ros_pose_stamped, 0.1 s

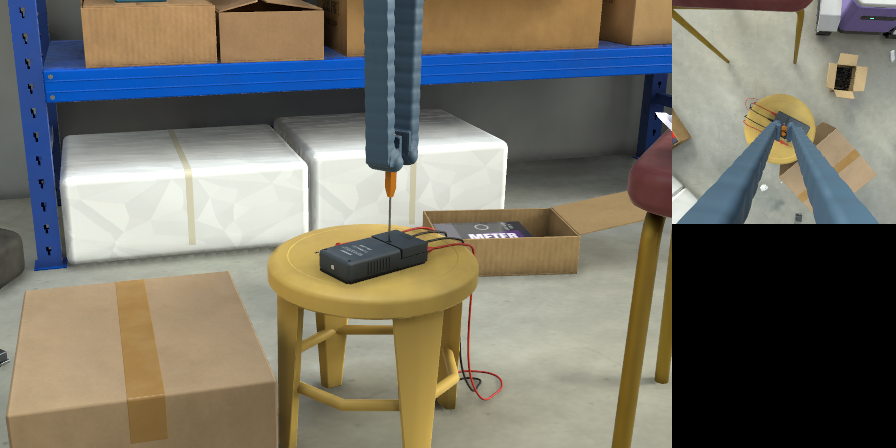R 767 -396 428, 0 -1 -100, 7 100 -1, 13. Camera 279 608 700, 47 -82 -32, -87 -49 0
pose: {position: {x: 0.7665, y: -0.3959, z: 0.4281}, orientation: {x: -0.033, y: -0.999, z: 0.007, w: 0.001}}
gripper: {position: 0.0128}

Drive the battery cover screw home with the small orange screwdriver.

pose: {position: {x: 0.7662, y: -0.3947, z: 0.4244}, orientation: {x: -0.210, y: -0.978, z: 0.003, w: -0.001}}
gripper: {position: 0.0069}
